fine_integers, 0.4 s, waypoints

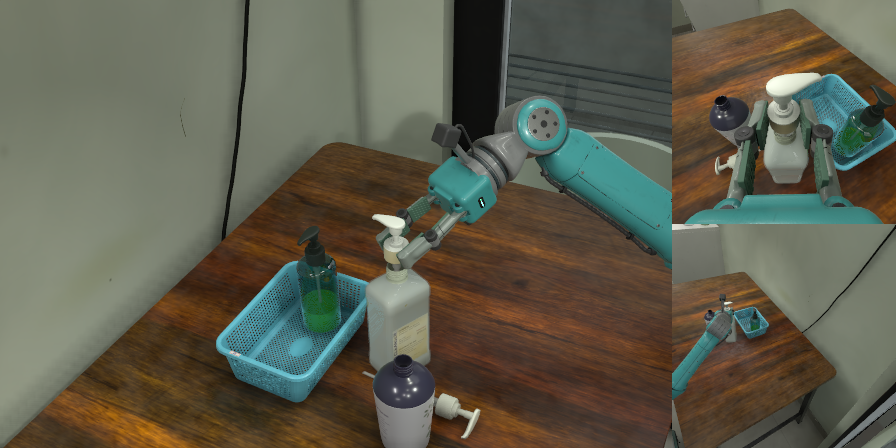R 898 335 955, 41 83 -37, 90 -44 1, 30. Camera 539 1030 1576, 44 -67 -60, -86 -50 -7
89820,33515,95536,-18682,-11748,-12666,3038

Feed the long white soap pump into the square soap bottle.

89774,33566,93601,-18694,-11749,-12661,0
